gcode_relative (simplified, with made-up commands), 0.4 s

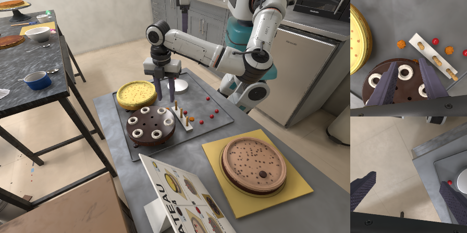R 373 -15 218, 0 0 -100, 0 100 0, 128. L 434 448 107, -1 -1 -100, -98 18 1, 42. Base. Camera 332 985 545, 9 -70 -71, -100 -8 -5

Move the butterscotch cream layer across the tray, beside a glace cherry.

T2 G91 G1 X68.3 Y-58.8 Z5.7 A0.0 B0.0 C-10.4 S42.4
